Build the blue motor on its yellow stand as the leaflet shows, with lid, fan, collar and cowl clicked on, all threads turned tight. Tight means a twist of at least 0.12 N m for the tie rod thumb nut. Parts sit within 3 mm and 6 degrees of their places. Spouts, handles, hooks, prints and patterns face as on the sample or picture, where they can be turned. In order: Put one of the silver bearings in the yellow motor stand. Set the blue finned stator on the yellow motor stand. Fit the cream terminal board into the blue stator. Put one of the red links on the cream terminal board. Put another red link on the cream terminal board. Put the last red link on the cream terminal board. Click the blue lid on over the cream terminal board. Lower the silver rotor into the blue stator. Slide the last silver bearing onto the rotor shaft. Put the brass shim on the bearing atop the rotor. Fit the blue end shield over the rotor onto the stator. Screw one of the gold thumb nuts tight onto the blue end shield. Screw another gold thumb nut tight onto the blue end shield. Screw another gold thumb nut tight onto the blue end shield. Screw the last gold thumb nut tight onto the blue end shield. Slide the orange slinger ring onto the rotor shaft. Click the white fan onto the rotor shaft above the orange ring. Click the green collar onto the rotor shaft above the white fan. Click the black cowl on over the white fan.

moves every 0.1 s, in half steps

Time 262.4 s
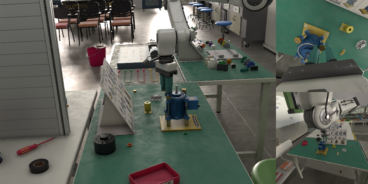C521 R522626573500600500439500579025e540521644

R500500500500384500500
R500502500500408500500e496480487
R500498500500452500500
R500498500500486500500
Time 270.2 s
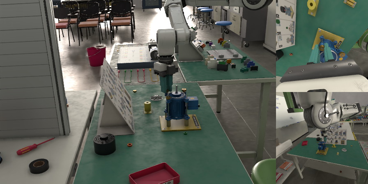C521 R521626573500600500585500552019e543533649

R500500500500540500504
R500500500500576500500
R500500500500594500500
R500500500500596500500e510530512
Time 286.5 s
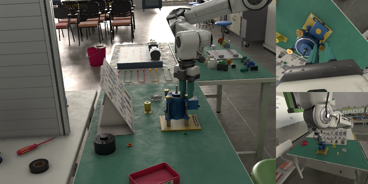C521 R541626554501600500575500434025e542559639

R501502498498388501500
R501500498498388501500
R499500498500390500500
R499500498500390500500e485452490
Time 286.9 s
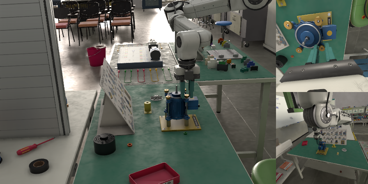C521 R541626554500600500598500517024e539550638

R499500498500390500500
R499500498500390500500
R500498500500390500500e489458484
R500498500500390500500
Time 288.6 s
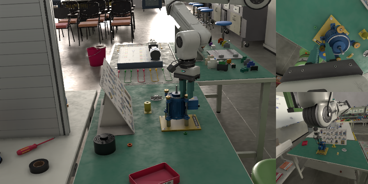C521 R540626553500600500424500565021e534525629

hold
hold
hold
R502500499500524500500e500500500
R502500499500568500504
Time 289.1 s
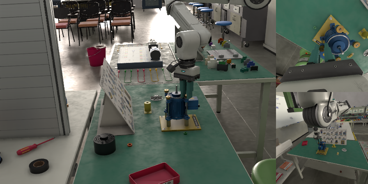C521 R540626554500600500425500566019e534525629

R502500499499602498500
R504500499499616498500
R504500499499618498500e504538515
R503500497499618498500
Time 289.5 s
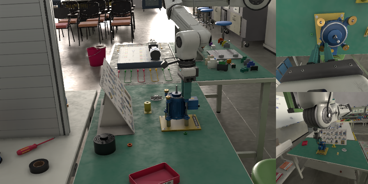C521 R540626554500600500496500600019e535532633

R503500497499616498500
R503500497499616498500
R503500495498618499500
R503500495498618499500e512548513
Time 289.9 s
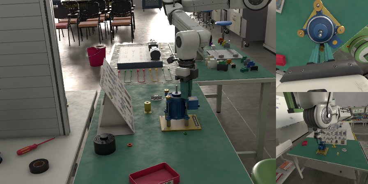C521 R540626554500600501570500571019e537541636

R503500495498616501500
R502500493498616501500
R502500493498618499500e513548511
R500500494498618499500
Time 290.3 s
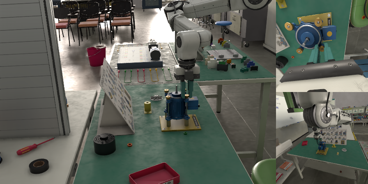C521 R541626554500600501600500496019e539551638

R500500494498618501500
R498500494498618501500
R498500494496618501500e520552505
R496500495496616501500
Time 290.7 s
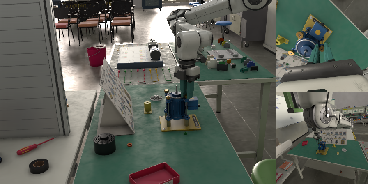C521 R541626554500600501565500424019e543561639

R496500495498616501500
R496500495498618501500e524556497
R496500495498618501500
R495500497499618502500
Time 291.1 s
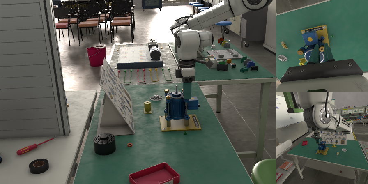C521 R541626554501600501488501401019e547572639

R495500497499618502500e531556491
R496500499499618502500
R496500499498594501500
R496500499498550501500
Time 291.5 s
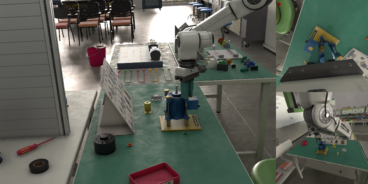C521 R541626553500600500426500432019e554583637

hold
R498500501501502502500
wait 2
R498500501500500500510
R498500501500500500506
hold
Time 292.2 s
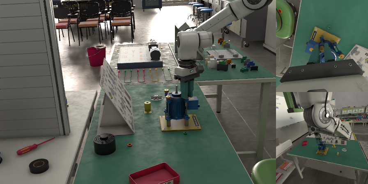C521 R541626553501600500419501442019e554584636

hold
hold
hold
R500498500501494502500e493490504
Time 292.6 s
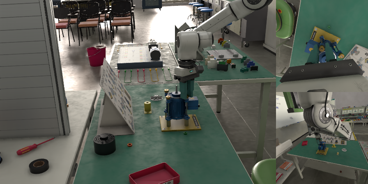C521 R541626553500600500418500442025e554584636

R500498500501454502500e482472509
R500498500500410500500
R500500500500388500500e470444513
R500500500500384500500
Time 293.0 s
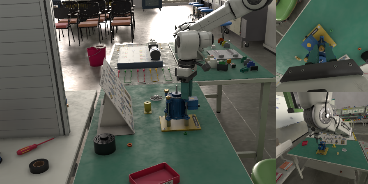C521 R541626553500600500458500409025e550576638

R500500500500384500500
R496500499500384500500e474444505
R500500500500382500500
R500500500500382500500
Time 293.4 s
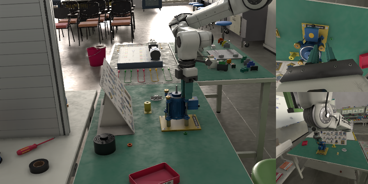C521 R541626553500600500539500408025e544565639

R500500500500384500500e479446500
R499500498500384500500
R499500498500384500500
R500500500499382498500e484452494
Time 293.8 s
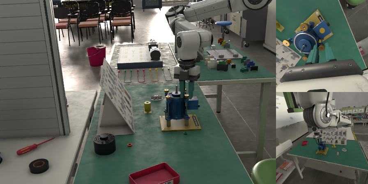C521 R541626553500600500594500467024e540555639

R500500500500382500500
R500500500500384500500e485448490
R501500498500384500500
R499500498500382500500
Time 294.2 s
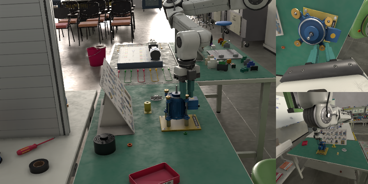C521 R541626553500600500588500548025e537544636

R500498500500382500500
R501498502500384500500e490450488
R501498502500384500500
R500498500500382500500
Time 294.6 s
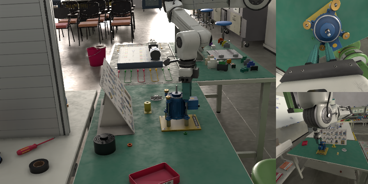C521 R541626554501600500523500597025e535535633

R494498500499382502500
R499500498500384500500e493460477
R502500499500384500500
R500500500500382500500e495458476
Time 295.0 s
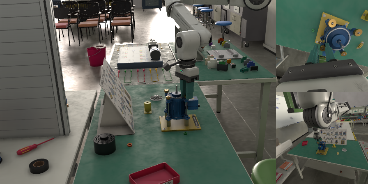C521 R541626553500600500452500588025e534527629

R501500502498382501500
R500500500498390501500
R499498498500430500487
hold
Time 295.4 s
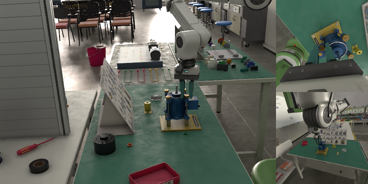C521 R541626554500600500403500525025e533520626

R500500500500496500500
hold
hold
hold
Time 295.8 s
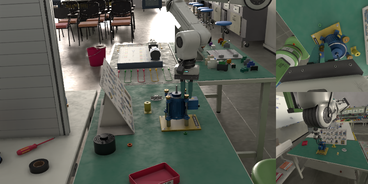C521 R540625553500600500403500523018e533520626

R501500502500508500500
R501500502500546500500e500508508
R502500501500588500500
R502500501500612500500
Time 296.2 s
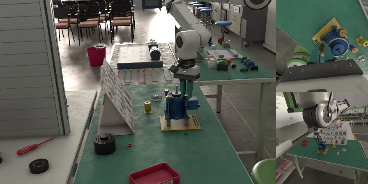C521 R540625553500600500420500560018e533522627

R502500501499618498500e504538522
R504500501499618498500
R504500499499618498500
R504500499499620498500
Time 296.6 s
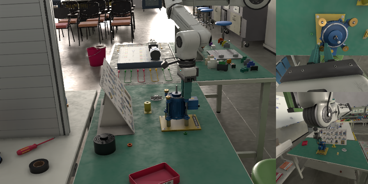C521 R540626554499600500491500600018e534531632

R503500497499620498500e506544515
R503500497499618498500
R503500497498618499500
R503500495498618499500e511546516
